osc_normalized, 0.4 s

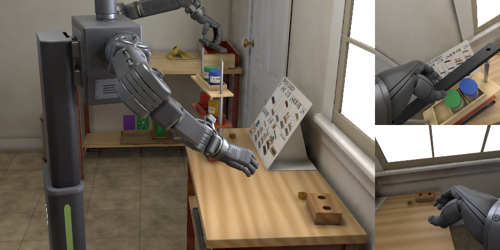R 371 -330 213, 46 54 -71, 77 -64 0, 24, tips 13 21 104, 18 58 106, 3 58 105, -11 58 103, -23 60 91. L 526 321 438, -3 -19 -98, -99 16 0, 21, tips 12 -22 104, 18 -56 106, 3 -56 105, -10 -55 102, -23 -52 92. Base. Camera -229 -1543 796, 31 89 -33, 94 -33 1

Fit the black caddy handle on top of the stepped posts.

[0.000, 0.000, 0.000, 0.000, 0.000, 0.000, 0.41, 0.000, 0.000, 0.000, 0.000, 0.000, 0.000, 0.000, 0.000, 0.000, 0.000, 0.000, 0.000, 0.000, 0.000, 0.000, 0.006, 0.001, -0.013, 0.000, 0.000, 0.000, 0.85, 0.000, 0.000, 0.000, 0.000, 0.000, 0.000, 0.000, 0.000, 0.000, 0.000, 0.000, 0.000, 0.000, 0.000, 0.000, 0.000, 0.000, 0.000]
